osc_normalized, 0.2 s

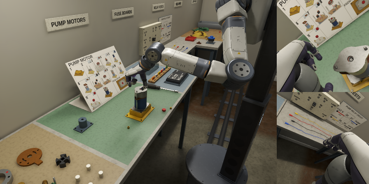R 305 -470 496, 0 0 -100, 100 0 0, 96, tips 15 -12 123, 21 106 124, 4 106 125, -13 107 122, -28 104 102. L 308 575 186, -1 -1 -100, -98 -22 1, 37, tips 16 -11 116, 15 -83 117, 6 -43 74, -10 -40 66, -22 -39 60. Camera -264 1165 608, 60 -64 -48, -73 -69 0

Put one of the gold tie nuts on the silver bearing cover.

[0.000, 0.000, 0.000, 0.000, 0.000, 0.000, -1.00, 0.000, 0.000, 0.000, 0.000, 0.000, 0.000, 0.000, 0.000, 0.000, 0.000, 0.000, 0.000, 0.000, 0.000, 0.000, -0.069, 0.209, -0.142, 0.004, -0.007, -0.065, 0.50, 0.005, -0.047, -0.014, 0.004, 0.041, -0.016, 0.000, 0.000, 0.000, 0.000, 0.000, 0.000, 0.000, 0.000, 0.000]
